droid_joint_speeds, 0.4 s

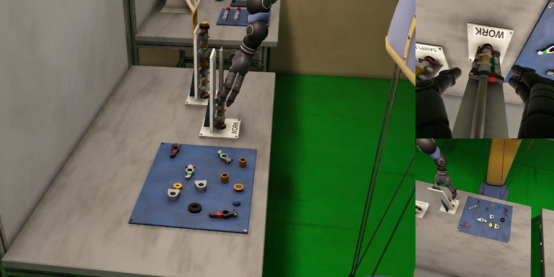R joints 83 73 -122 118 -37 -36 34, 618 -491 163, 39 -8 -92, 6 100 -6, 105, tips 0 -62 177, 15 66 178, -15 65 178. Torso joints 902. Base. Camera 666 1321 1022, 1 -86 -51, -100 -1 0

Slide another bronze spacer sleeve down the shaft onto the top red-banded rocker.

[0.04, -0.02, -0.04, 0.21, -0.19, -0.11, 0.22, 0.45, 0.000, 0.007, 0.000, 0.000, -0.030, 0.000, 0.000, -0.030, 0.000, -0.004, 0.000, 0.000, 0.003]
